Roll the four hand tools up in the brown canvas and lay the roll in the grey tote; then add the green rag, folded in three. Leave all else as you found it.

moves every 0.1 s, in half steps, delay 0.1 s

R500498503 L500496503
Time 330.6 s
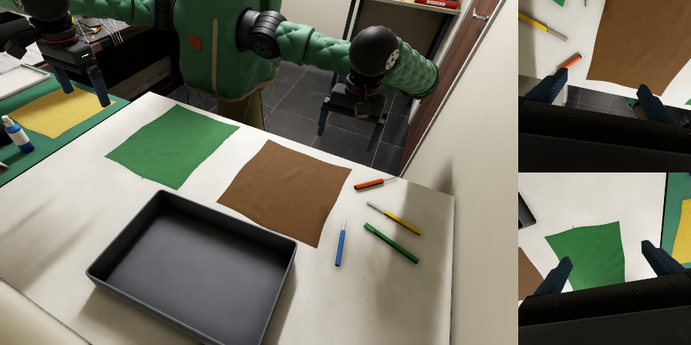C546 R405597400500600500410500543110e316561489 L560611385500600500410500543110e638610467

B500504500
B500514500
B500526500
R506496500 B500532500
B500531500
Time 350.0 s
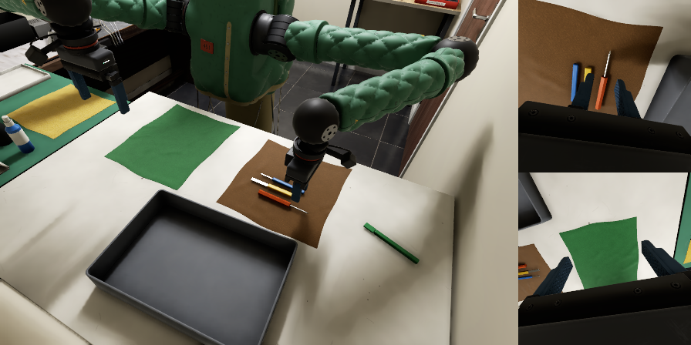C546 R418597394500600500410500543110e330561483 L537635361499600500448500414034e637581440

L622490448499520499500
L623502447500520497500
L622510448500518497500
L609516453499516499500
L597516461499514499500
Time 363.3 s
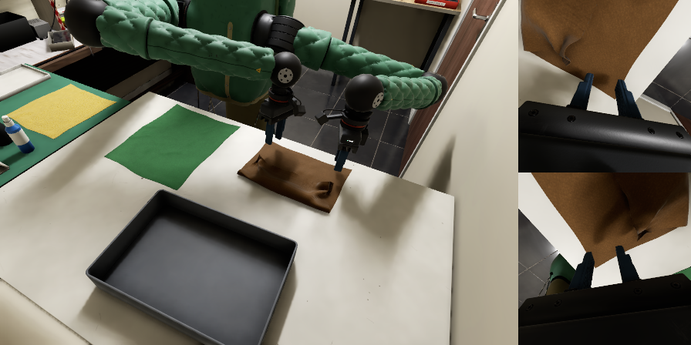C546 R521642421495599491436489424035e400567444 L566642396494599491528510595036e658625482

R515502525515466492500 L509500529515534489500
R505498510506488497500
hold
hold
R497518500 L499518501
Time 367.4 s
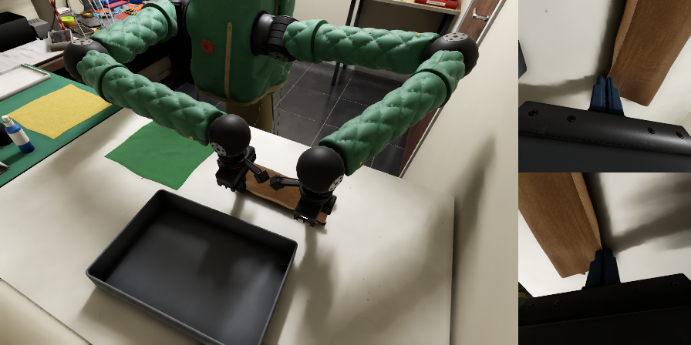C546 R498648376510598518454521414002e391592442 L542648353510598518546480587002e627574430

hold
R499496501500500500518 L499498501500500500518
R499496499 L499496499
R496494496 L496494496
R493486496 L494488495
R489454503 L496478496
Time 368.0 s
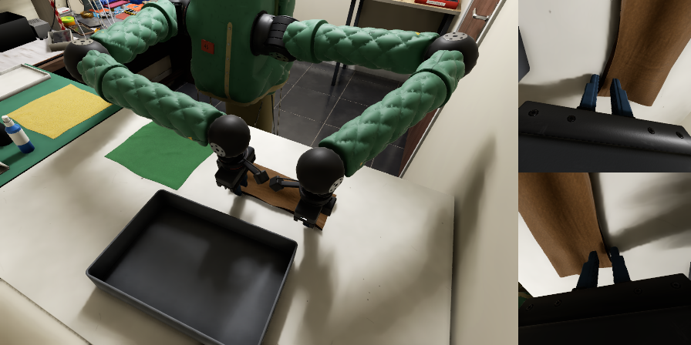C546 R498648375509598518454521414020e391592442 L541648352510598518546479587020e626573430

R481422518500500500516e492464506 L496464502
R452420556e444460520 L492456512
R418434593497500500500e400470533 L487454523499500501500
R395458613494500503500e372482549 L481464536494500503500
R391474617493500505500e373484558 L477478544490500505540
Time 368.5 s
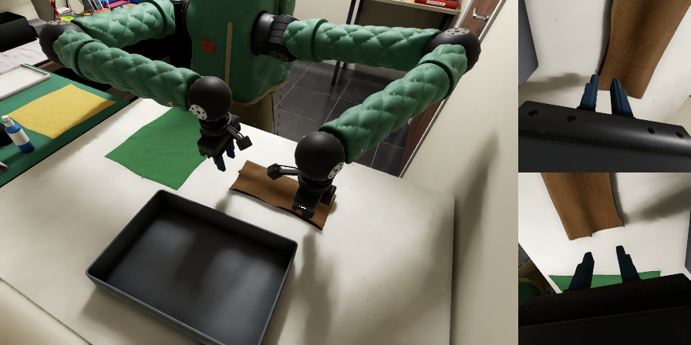C546 R485632388509598517454519413036e377582447 L539639354509598517546481587020e626571430

R393484619493500505500e379488563 L478490548489500506540
R391490620492500506500e380490570 L479498551489500506540
R391502620492502506500e386496575 L479500551490500505540
R393512616492502506500e388502582 L478500548490500505528
R391522617492500506500e390510589 L480502546492500506500
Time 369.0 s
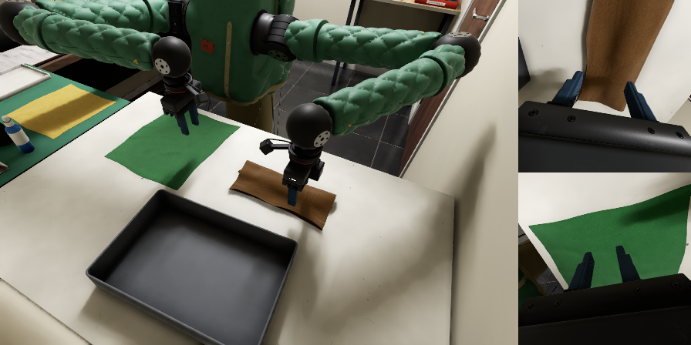C546 R457630419505600508453509412036e343577466 L533638367505600507546492588075e633575436

R393528616492500506500e397514593 L481500545492500506500
R401528610493500505500e407516594 L484498539493500505500
R410526600493500505500e417518592 L485500535494500503500
R425522583e433522580 L486500530496500502500
R441518565e450520565 L490500526
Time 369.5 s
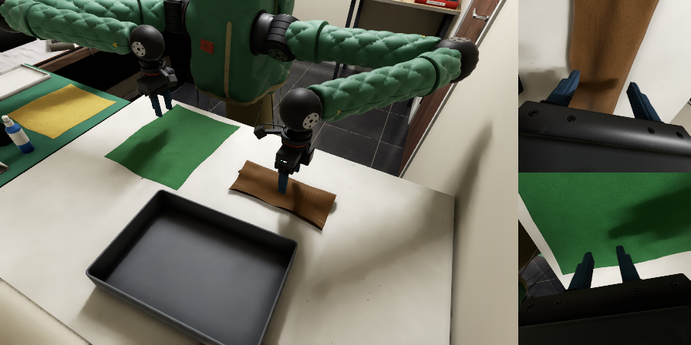C546 R431636447501600499452500412036e316579492 L529639377500600500547500588076e637581440

R464510540501500501500 L494498516
hold
hold
hold
L502522507500502500510
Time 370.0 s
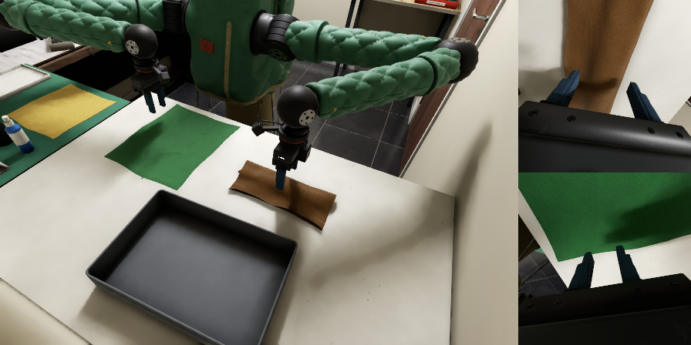C546 R425638453500600500452500412036e309581501 L528639379500600500547500588076e638581441

L502548510
L502554507500502500500
L502542504
L500524503
L500508503500500500470
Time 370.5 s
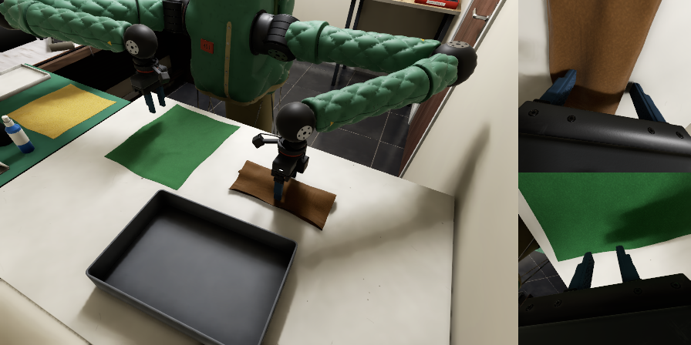C546 R425638453500600500452500412036e309581501 L528650380500600500548500588086e638584441

L501498501
L503498500500500500460
L501498501500500500469
L497498503
hold
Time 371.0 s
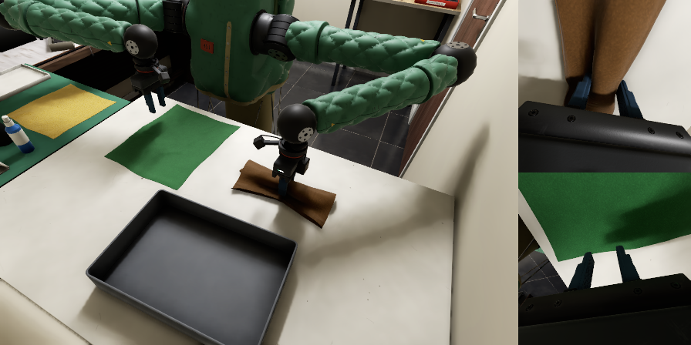C546 R425638453500600500452500412036e309581501 L529650380500600500548500588039e639584441

L497498503
L499498504500500500496
hold
L500498503500500500505
hold
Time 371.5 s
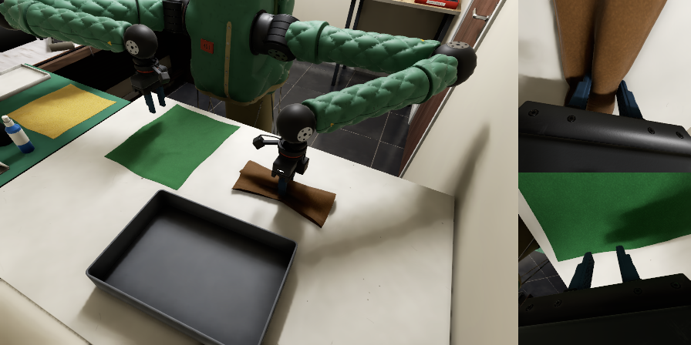C546 R425639453500600500452500412036e309581501 L528650380500600500548500588038e639584441

hold
hold
L497478500
L493456496e487482488
L490430493e485476487
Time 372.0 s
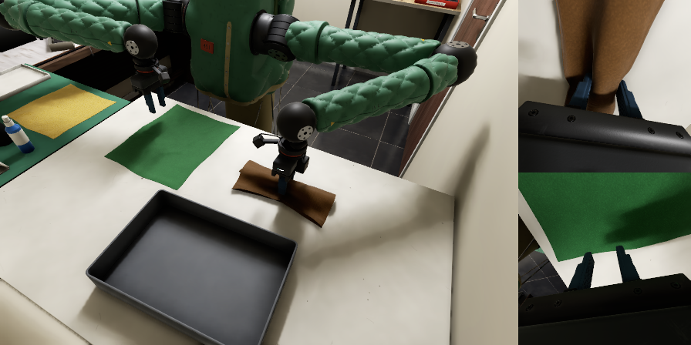C546 R425639453500600500452500412036e309581501 L528648380500600500548500588038e638584441

L485412492e484466485
L477400484
L465400471497498500495
L453424460493498502500
L465458471
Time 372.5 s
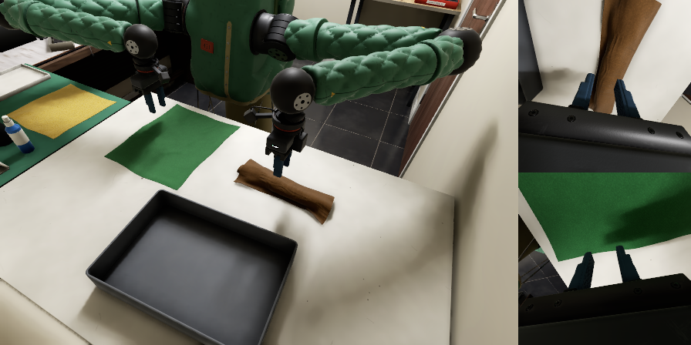C546 R425638453500600500452500412036e309581501 L522626374500600499547501588033e633573438

L485486489
hold
hold
hold
L497496503500500500495
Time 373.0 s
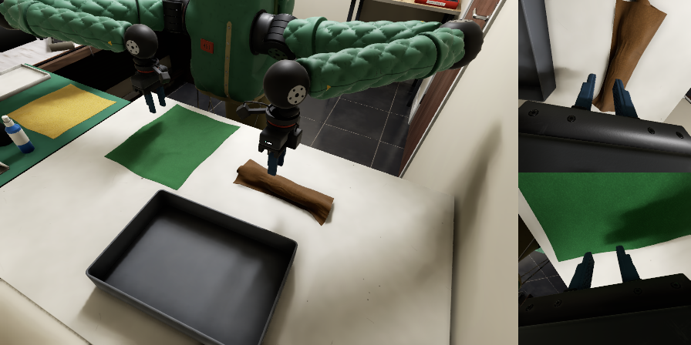C546 R425638453500600500452500412036e309580501 L519623371499600497547503588028e630568435

hold
L500496503500500500495
hold
L500498503500500500495
hold
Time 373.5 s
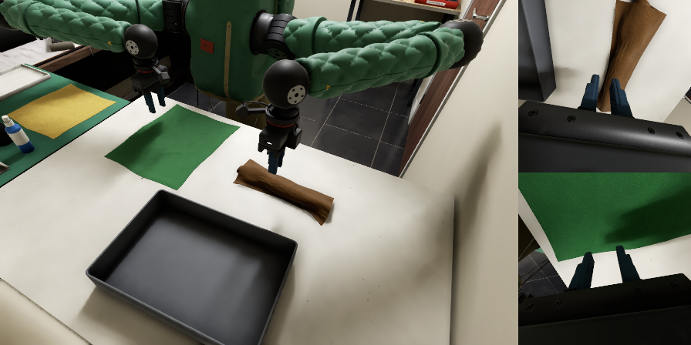C546 R425638453500600500452500412036e309580501 L519623371499600497547503588013e630568435

L499496501500500500496
hold
L500496503499500499497
hold
L499496504500500500497
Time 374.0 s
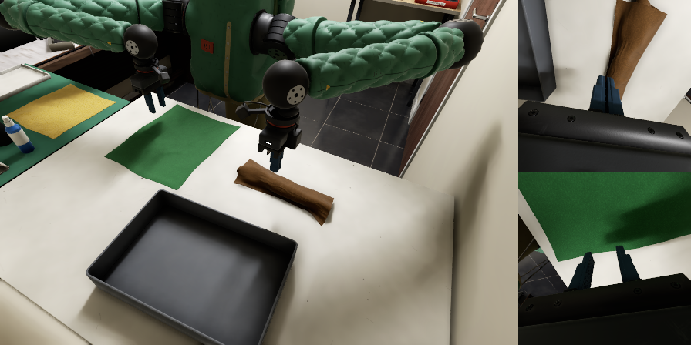C546 R425638453500600500452500412036e309580501 L519623371499600497547503588002e629568435

L506506508500500500540
L518526519501502499540
L528540525503502500540
L531546528503502500540
L528546525504502498540
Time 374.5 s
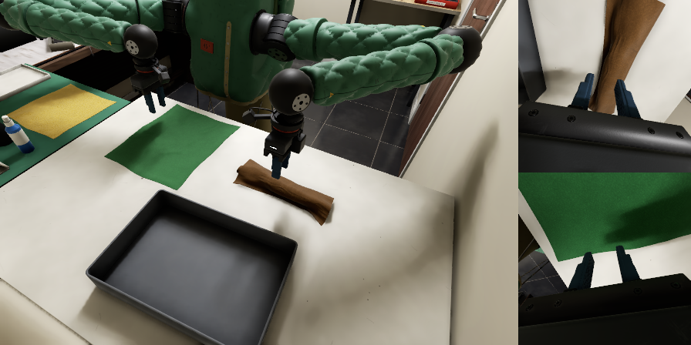C546 R425638453500600500452500412036e309580501 L523629375499600498548502588040e633572437

L521542522503502497539
L511530515
L505512507
hold
hold
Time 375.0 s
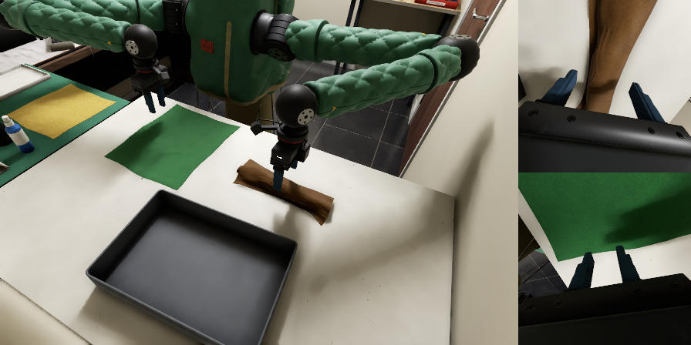C546 R425638453500600500452500412036e309581501 L527638378500600500549500587083e637579440

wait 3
L502496504
hold
L500496503
hold
hold
L500516503
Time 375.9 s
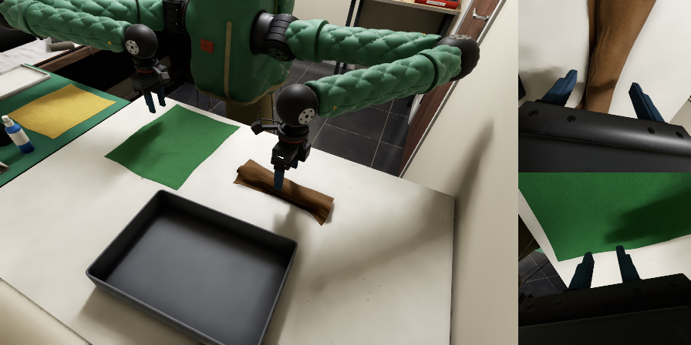C546 R425638453500600500452500412036e309580501 L527638378500600500549500587083e637579440

L500536503
L499544504501500501500e495512490
L499540504
L500534503
L500526503
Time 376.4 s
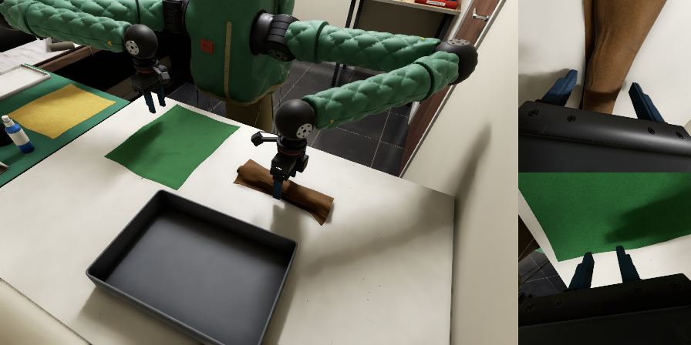C546 R425639453500600500452500412036e309581501 L527647378500600501549500587083e637582440

L500514503
L500504503499500499477
hold
L501496501500500500460
L500496503500500500460
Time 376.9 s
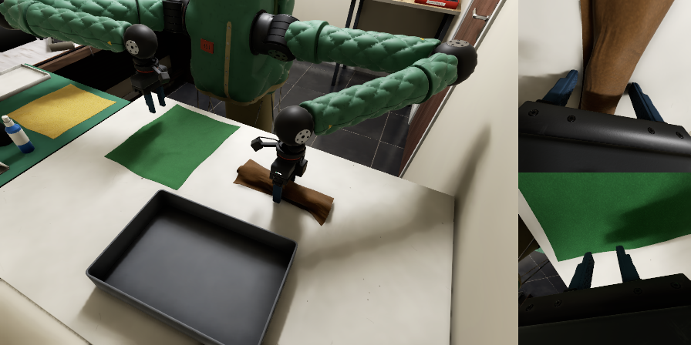C546 R425638453500600500452500412036e309581501 L527651378500600500549500587070e637582440

L497496503500500500481
L497496503500500500497
hold
hold
L500496503500500500495
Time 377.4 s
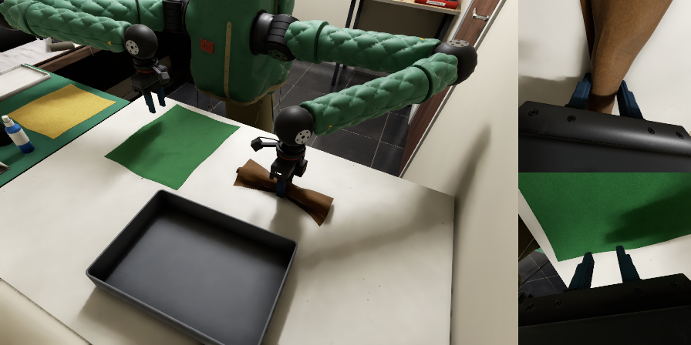C546 R425638453500600500452500412036e309581501 L527651378500600500549500587039e637582440

hold
L500496503500500500495
hold
L499498501500500500495
hold
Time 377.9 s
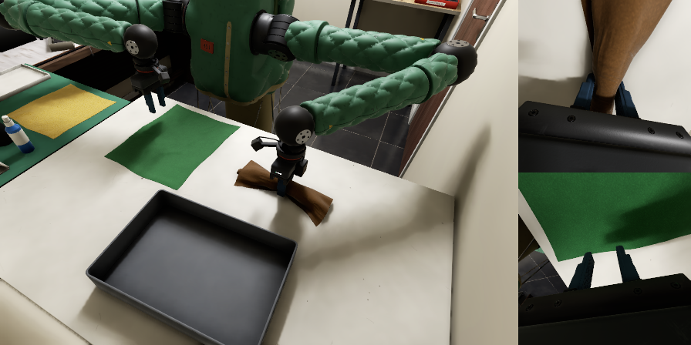C546 R425638453500600500452500412036e309581501 L527651378500600500549500587026e637582440

L500496503500500500495
hold
hold
hold
L500498506500502500495
hold
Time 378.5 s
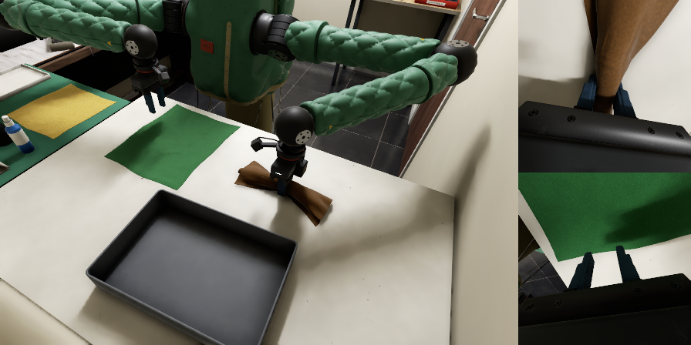C546 R425639453500600500452500412036e309581501 L527651378500600500549500587025e637582440

hold
hold
hold
hold
hold
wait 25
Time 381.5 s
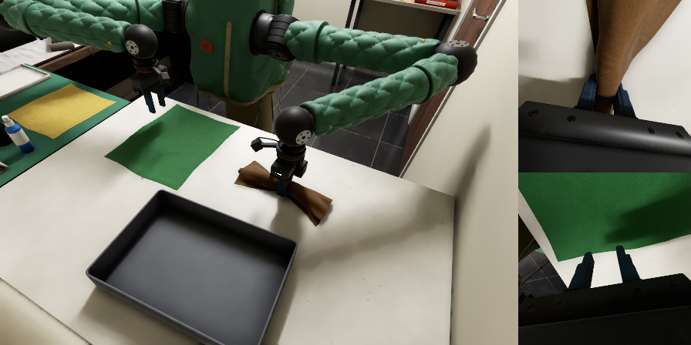C546 R425639453500600500452500412036e309580501 L527651378499600500549501587024e637582440

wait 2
L499478507
L496456504
L492432500
L487414491500500500495
L476404481e473454479
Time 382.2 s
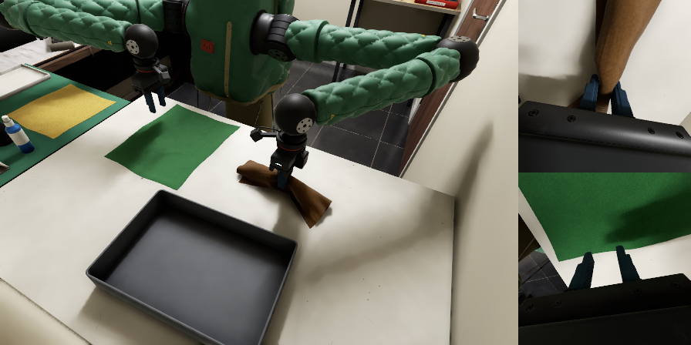C546 R425638453500600500452500412036e309580501 L526641378500600500549500587020e637580440

L466404472497498500500
L448418459493496502495
L450442460
L473474479496498502497
hold
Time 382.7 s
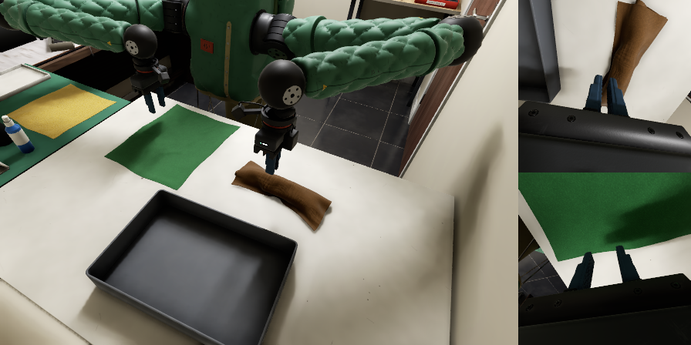C546 R425639453500600500452500412036e309581501 L516621369499600497548503588004e627565434

L504498504499500501497
hold
hold
R526494480500500500540 L508502500500500500540
R557488457500500500540 L524508497500500500540
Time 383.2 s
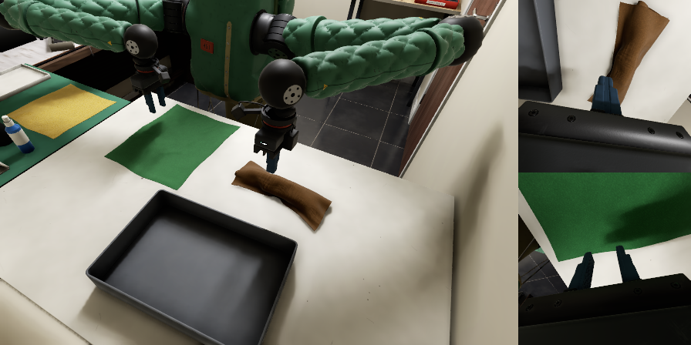C546 R425638453500600500452500412036e309580501 L516622368498600496547504588000e627565433

R587484436500502500540 L539516492500502500540
R601480424500502500540e590484398 L543520491501502499540
R605480420500502500530e600484399 L548522492501502499540
R606480418499504499500e603490404 L552522493501504499531
R605484420e603496413 L553522492501504499500
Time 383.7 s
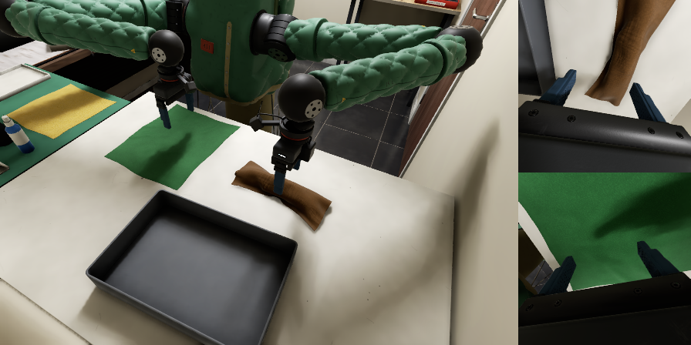C546 R450635434499600501451501413098e329576478 L527627366498600497549503587096e633572437

R606488418e610498416 L549520490501504499500
R606500418497502500500e611508422 L546520491
R606508418497504500500e615514426 L545520492501502499500
R605512420499504499500e617518433 L541518494501502499500
R599512423499504499500e615520442 L537514495501502499500
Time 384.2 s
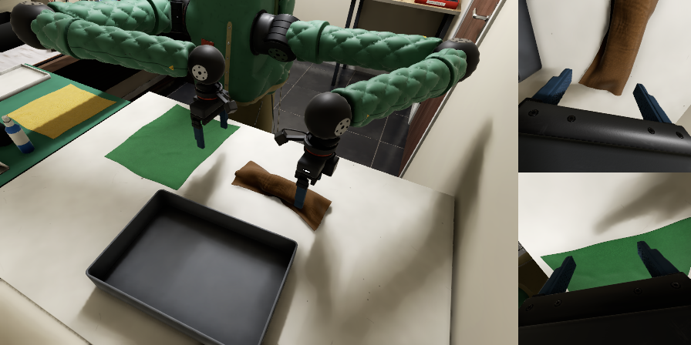C546 R478635412499600501449500414098e357575457 L540634363499600499551501586098e639581442

R589512432e605520452 L531512496501502499500
R578510441e594518461 L528510496
R561508453e578518471 L524508497
R548506462e563514478 L521504497
R524502479e539514487 L511502499500502500500
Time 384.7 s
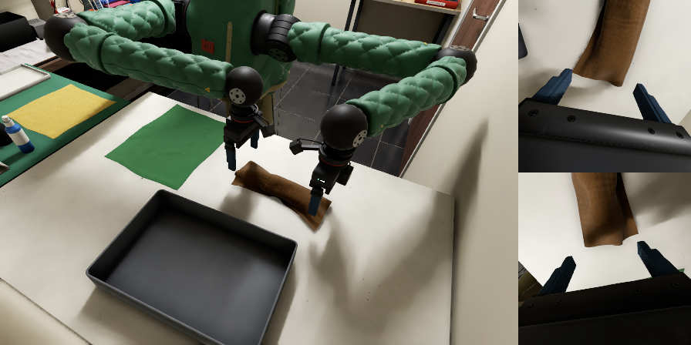C546 R500638395499600501448500415098e382578446 L548638361500600500552500585098e642587446

R508498494
hold
hold
R500516503 L499516504
R500536503 L499536504
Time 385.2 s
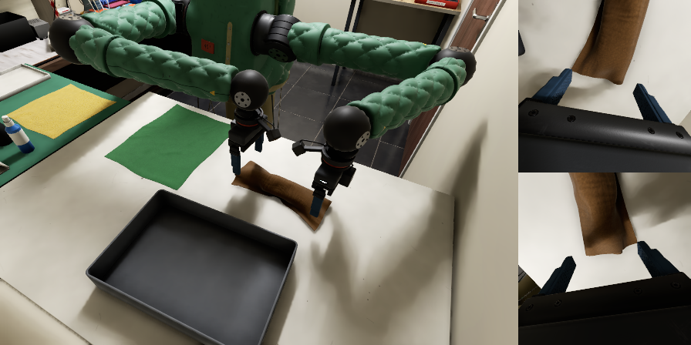C546 R502639393500600500447500415098e386579445 L549638361500600500553500585098e643588446

R497544503 L500544503
R497538503 L500538503
R499532504 L499532504
R500524503e510516495 L499522504
R500514503 L499512504
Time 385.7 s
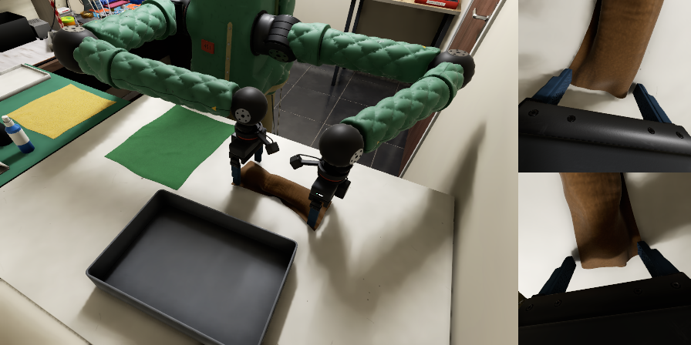C546 R502649394500600500448500415098e386585444 L549649361500600500553500585098e643590446

R499504501500502500476 L499504501499498499476
L497500503
R501500501501500499460 L497500503501500499460
R504500501501500499490 L497498506503500500460
R504500501500500500490 L497498506503500500490
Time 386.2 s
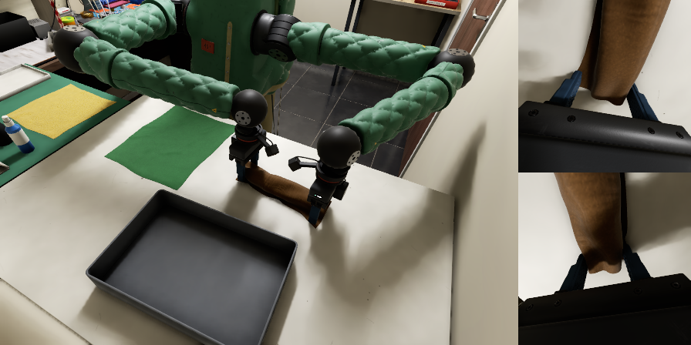C546 R502650393500600500447500415052e386585444 L549650361500600499553500585059e643590446

R501502501500500500490 L497500506500500500490
R501502501501500499490 L497500506500500500490
R501500501501500499490 L497500506501500499490
R503500503501500499490 L496498504501500499490
R501498501500500500490 L496498504501500499490
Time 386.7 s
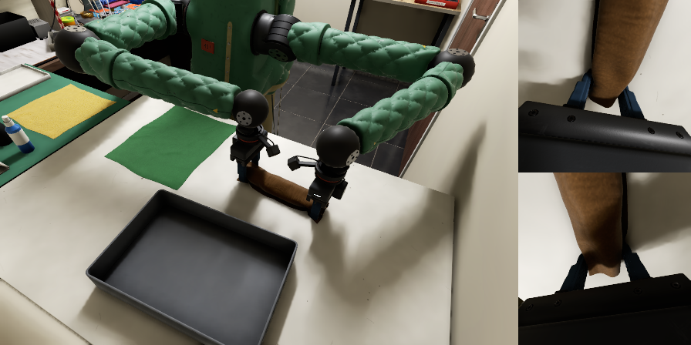C546 R503650393500600500447500415054e387585443 L548650361500600499552500585033e643590446

R501498501500500500490 L499496504500500500490
R502498504501500499490 L500496506500502500490
R502498504501500499490 L500496506500502500490
R499498504500500500490 L499496504500500500490
R499498504500500500490 L499498501500500500494
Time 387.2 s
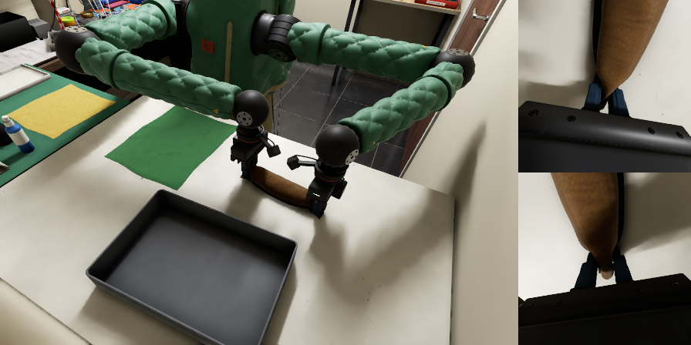C546 R503650393500600500447500415024e387585443 L548650362500600499553500585012e643590446

R500498503500500500490 L499498501500500500494
R500498503500500500493
R499498501500500500493
R499498501500500500493
R500498503500500500495
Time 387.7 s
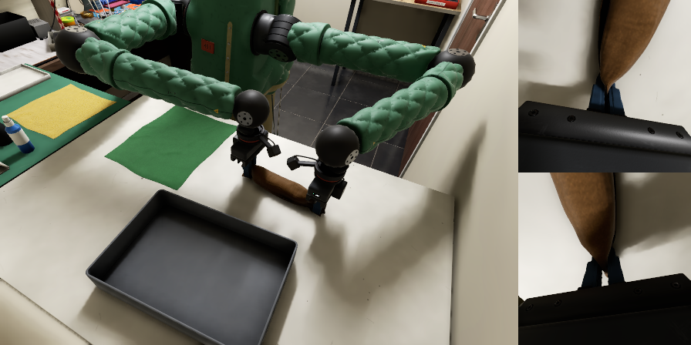C546 R503650393500600500447500415005e387585443 L548650362500600500553500585004e643590446

R500500503
hold
hold
R497484503 L499482501
R499468501 L499466501
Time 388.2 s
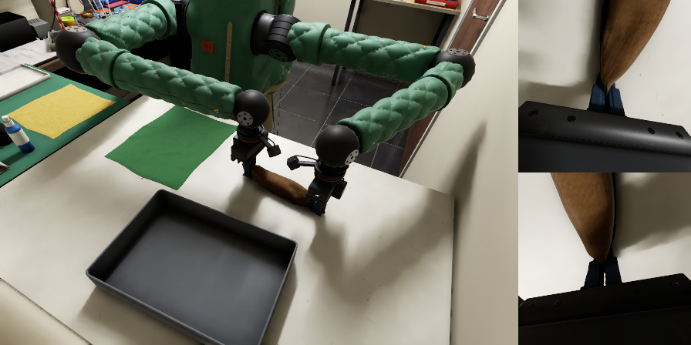C546 R503650393499600500447500415004e387585443 L548650362500600500553500585004e642590446

R497450500499500499490 L497448500500500500500
R497442500 L497440500
R497442500e510476501 L497442500
R497450500e513480501 L497450500e492490488
R499468501e511492499 L500468500e492490490
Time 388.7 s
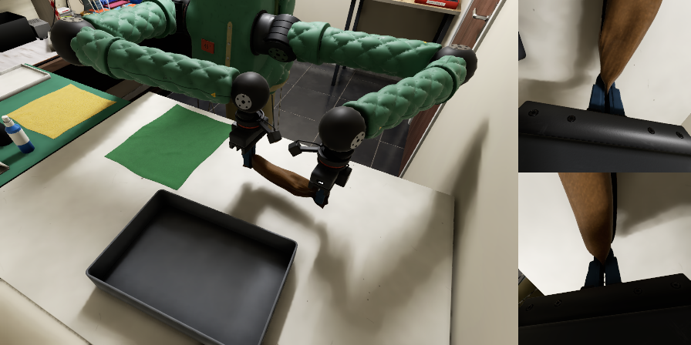C546 R502638392500600500447500415004e387579444 L548638361500600500553500585004e642586445

R499488501e511504497 Le494494492
hold
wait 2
L499496504
hold
L499496504
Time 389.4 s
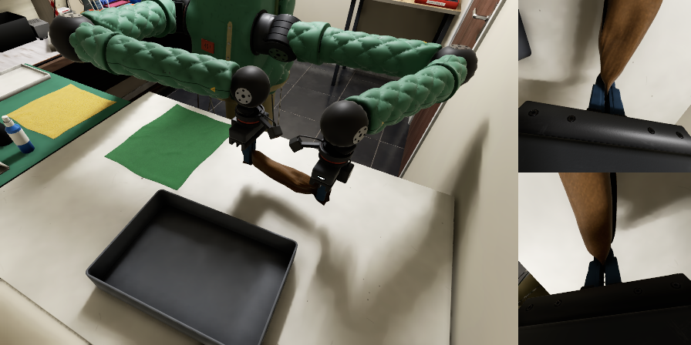C546 R502636392500600500447500415004e387577445 L548635361500600500553500585004e642586445

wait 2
R490476493 L488478495
R478456483 L479456484
R462442468500496500500 L465440474500498500500
R448442456499494501500 L456440465497494500500
R437452441496492502500e492486506 L447450455496490502500
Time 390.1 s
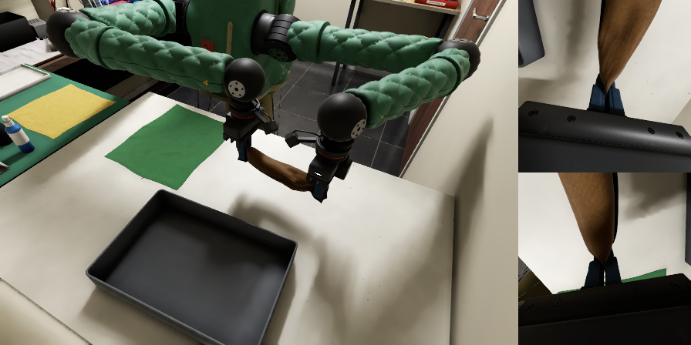C546 R498629388500600500448500415004e385575446 L544629357500600500552500585004e638579441

R429466433494490503500e489492506 L439464448494488503500
R425480427494488503500e489504503 L436480445494488503500
R422490425494488503500e492510500 L435488444494488503500
R422494422494488503500e496514499 L433492443494488503500
R422498422494488503500e500516497 L433498443494490503500
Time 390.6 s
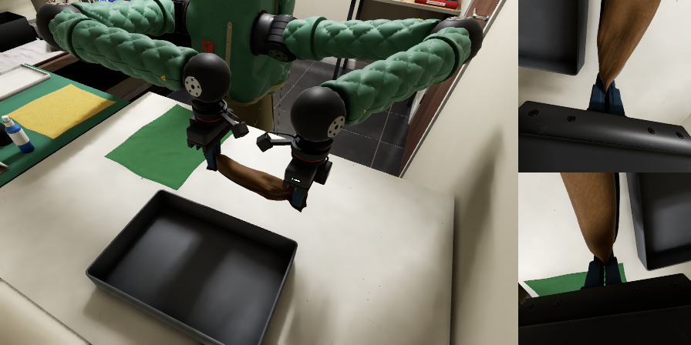C546 R480621369498600496456496410004e380572448 L528621343498600496543504590004e623563430

R428508424494488503500e507522493 L439510442494490503500
R434520424494490503500e512532489 L443522441494490503500
R444538425496494502500e521542486 L450538439496492502500
R453552430e532542483 L457550437
R461562435 L463560437e419506446
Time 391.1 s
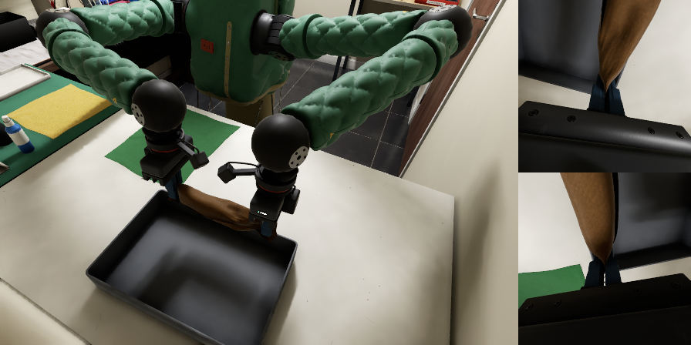C546 R462626348497600493465492407004e379576447 L512626327497600492535508593004e606556418

R467562438 L466562437e414498449
R467556441 L467554438
R469548442 L469546442
R474536445 L473538446
R475530447 L476528446
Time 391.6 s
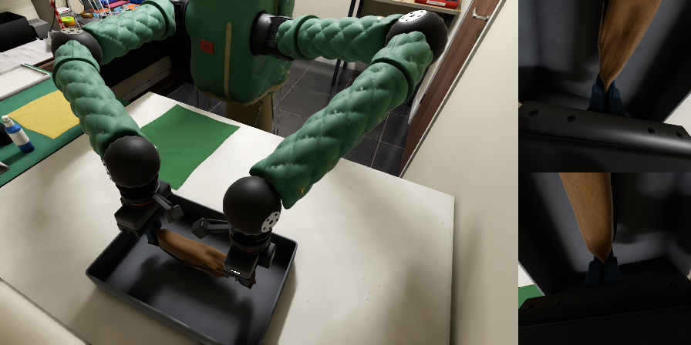C546 R452642331497600493465492407004e387586443 L503642309497600493535508593004e587556407

R479518454 L479518452
R481512461 L480510460
R486508471 L484506470
R489504479 L490502478
R494500489 L494500489
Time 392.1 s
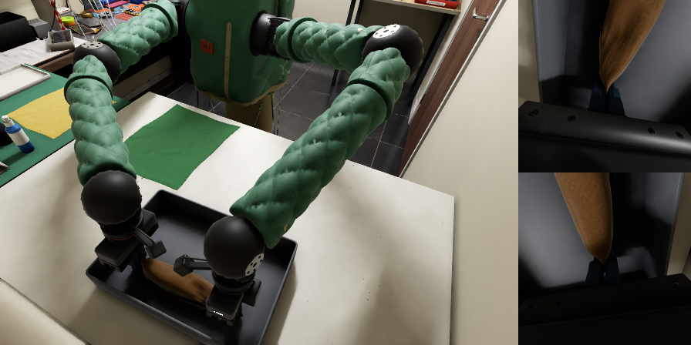C546 R447648318497600493465492407004e398592440 L497648297497600492535508593004e575560400

hold
hold
hold
hold
hold
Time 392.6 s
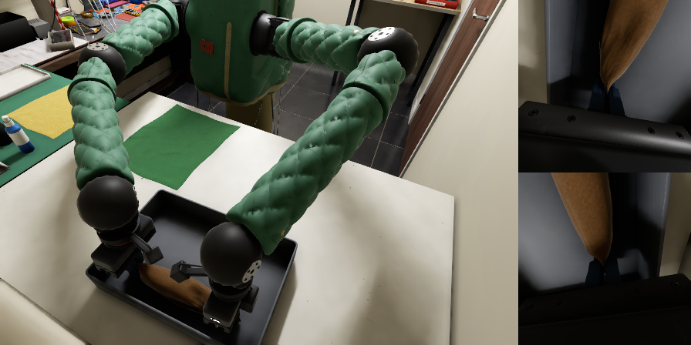C546 R446648316497600492465492407004e401593440 L497649295497600492535509593004e573561399

L501496501
hold
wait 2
R497496506499498501518 L501494501500500500518
R495494506499498501534 L503494500500500500534
R492492506500500500500 L506492500
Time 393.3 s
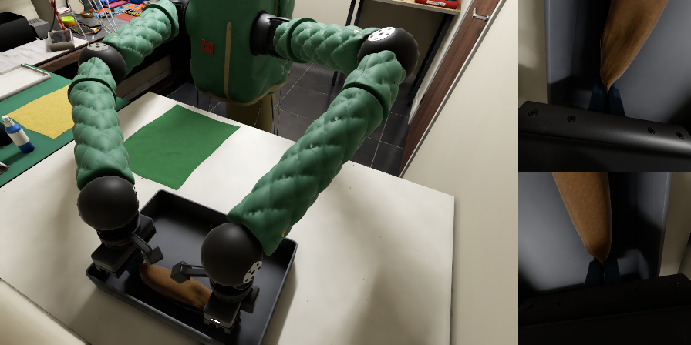C546 R446649316496600492465491407004e401593440 L497649295497600492535509593004e573561399

R493486507 L507484501
R492462512e523488499 L510460501
R491432519 L510432507
R485404543 L509404532
R481398572 L505396563
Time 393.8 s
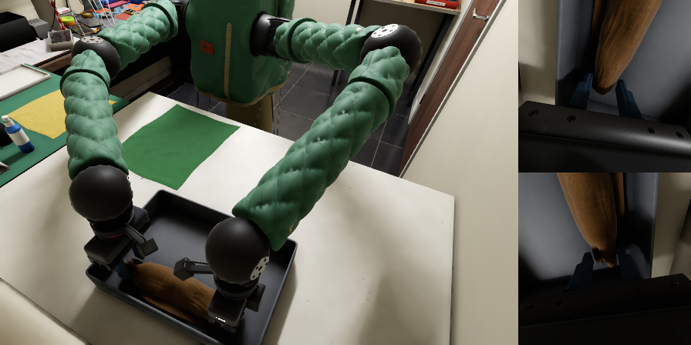C546 R444641318496600492465491407038e397587441 L499642294497600492535508593038e575559401

R478424599 L494424594
R482460616501502499500e397480536 L482462613501502499500
R481486628503504497500e392490542 L475488626504504498500
R482490643506506497497e391494550 L473494640504506498500
R482496651506506497500e396504552 L471494649504506498500
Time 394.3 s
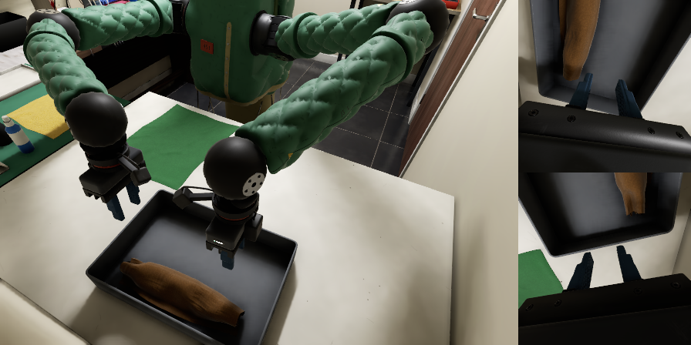C546 R439625343496600492464491407038e367576452 L497626319497600492536508593038e588549411

R481502655506506497500e402508555 L470490653506506497500
R480510654506508497500e411514554 L470496650506506497500
R479518651507508498500e419518554 L469504647507508498500
R481524650508506497500e422520556 L471514646507508498500
R481526650508506497500e425520559 L472522647507506498500
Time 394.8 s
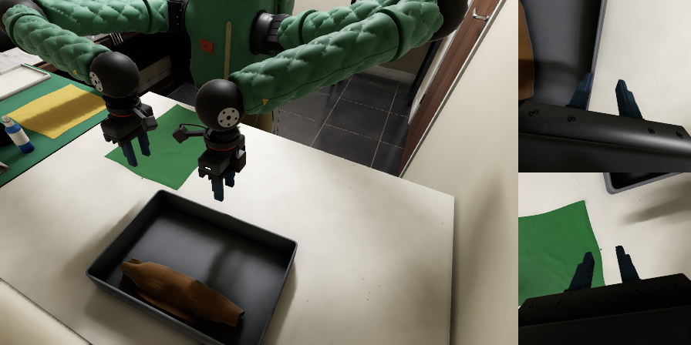C546 R434627383498600495458494410035e340576469 L489625358499600495542505591038e599544419

R481524650506506497500e434516559 L469528647507506498500
R482522651506506497500e434518561 L469530647506506500500
R481522650504506498500e439518561 L471528643504506498500
R481522647e445516561 L472528642
R483522633503502500500e452514556 L473526629
